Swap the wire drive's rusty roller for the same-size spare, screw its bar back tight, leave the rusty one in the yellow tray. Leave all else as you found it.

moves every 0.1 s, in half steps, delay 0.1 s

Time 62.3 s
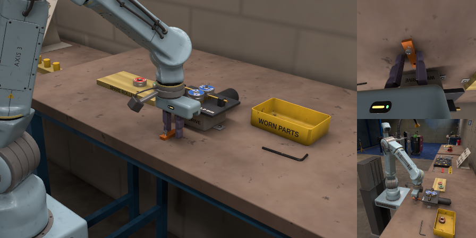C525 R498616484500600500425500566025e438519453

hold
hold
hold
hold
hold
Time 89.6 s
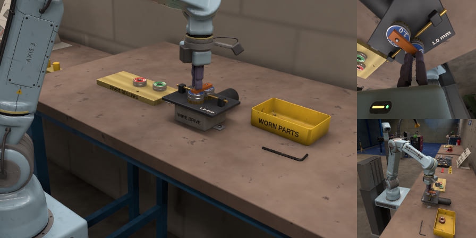C525 R515593499500600500533500406009e442521466

R504500500500398500500
R505498502500398500500
R504498505500396500500
R502498505499396498500
R502500505497398499500
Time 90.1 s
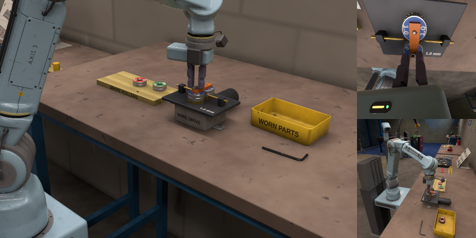C525 R515593499500600500591500459015e445522463

R499500507498398501500
R498500505500398500500
R497500503500398500500e507502486
R495500504498396501500
R497502503498398501500
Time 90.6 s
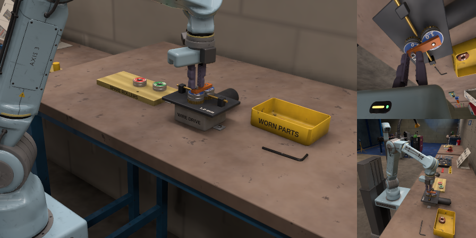C525 R515593500500600500579500561015e446522461

R495500504499396498500
R495500502499398498500
R494500501500398500500e502500486
R493500499500398500500
R494500496500400500500
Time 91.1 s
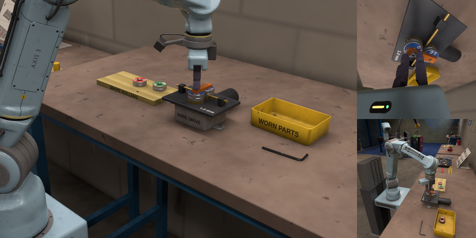C525 R514593501500600500494500600015e447522458

R493500499499398498500
R497500497499398498500e505502482
R496500495500396500500
R497500493500398500500
R498500495499398498500
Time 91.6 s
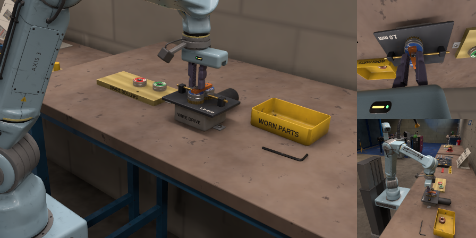C525 R513593500500600500414500551015e448523454

R499500494499398498500
R502500495500398500500e514506478
R502500495500398500500
R504500494500396500500
R505500498499396498500e522512475
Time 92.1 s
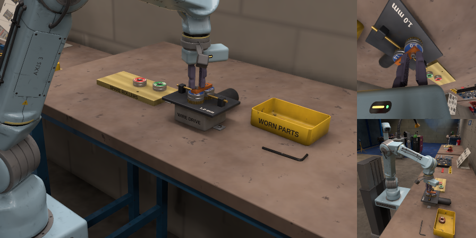C525 R512593499500600500410500457015e450524449

R504500500499442498485
R501500502500528500500
R498500505501586502500
R498500505501602502500
R498500505500606500500
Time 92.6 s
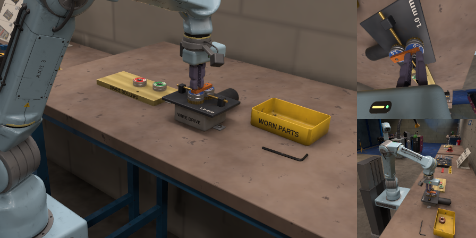C525 R513593499500600500417500444009e452524448

R500500504500604500500
R500500504500602500500e493496514
R502500505500604500500
R502500505500602500500
R504500505500600500500
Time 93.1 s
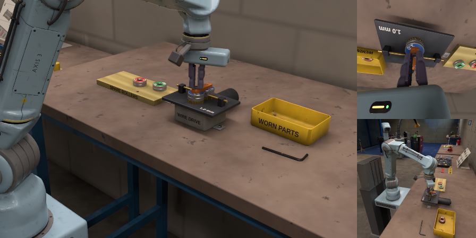C525 R513593500500600500408500539008e448523453

R506500504500602500500
R506500504502604499500
R507500501502602499500
R507500501500602500500
R508500499500602500500e501502506
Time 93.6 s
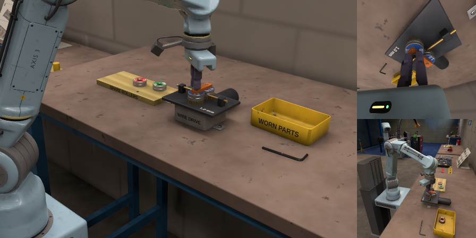C525 R513593500500600500471500596008e446522458

R507500497502604499500e502502504
R507500497502604499500
R506500495500602500500
R506500495500604500500
R506500493500604500500
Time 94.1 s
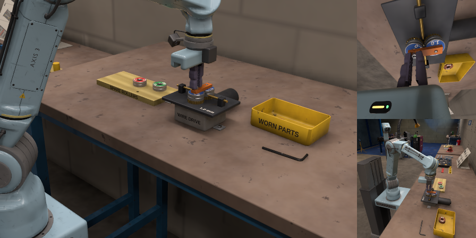C525 R514593501500600500570500571008e446522461

R503500492502602499500
R503500492502604499500
R501500493500602500500
R500500491500602500500
R499500494500604500500e496498502
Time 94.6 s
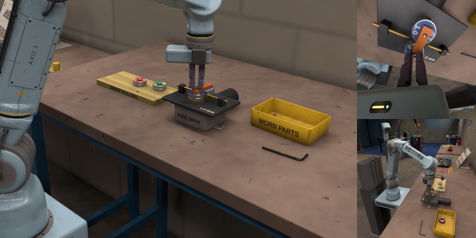C525 R515593500500600500598500482009e444522463

R498500496500592500500
R500500496502564499500
R500500500500494500500
hold
hold
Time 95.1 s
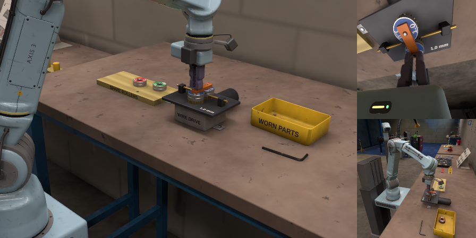C525 R514593499500600500568500426008e444522464

hold
hold
R499500503500524500500
R496500506500552500500
R496500506502562499500
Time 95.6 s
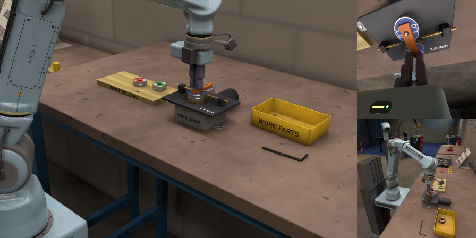C525 R514593499499600499567500425008e444522464

R496500506502560499500
R496500506502542499500
R496502506500522500500
R496502506501514502500
R497502508501512502500
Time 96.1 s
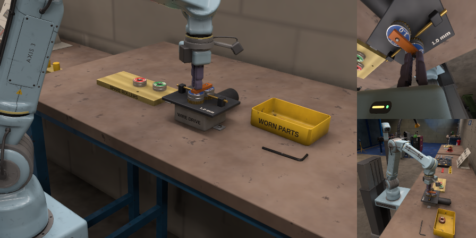C525 R514593499500600499534499406008e443521466

R497502508502510499500
R497502508502510499500
R497502508501512502500
R497502508501512502500
R497502508503510501500
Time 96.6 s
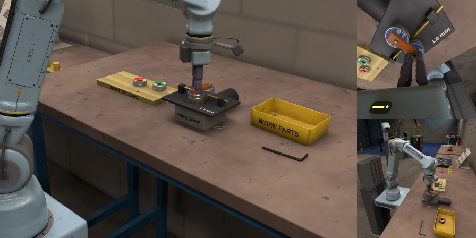C525 R514593499500600499525499403008e443521466

R497502508503510501500
R497502508500510500500
R497502508500512500500e494500516
R497502508503514501500e487500530
R497502508503516501500e485500535
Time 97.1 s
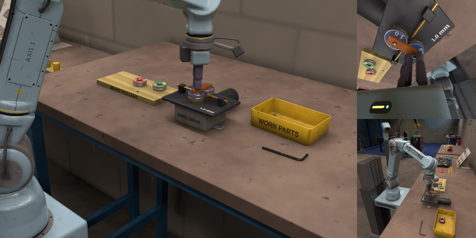C525 R514593499500600499515499401008e442521467

R497502508500516500500e486502537
R497502508500516500500e487504539
R497502508503516501500e487504539
R497504508503516501500e487506539
R497504508500516500500e489508538
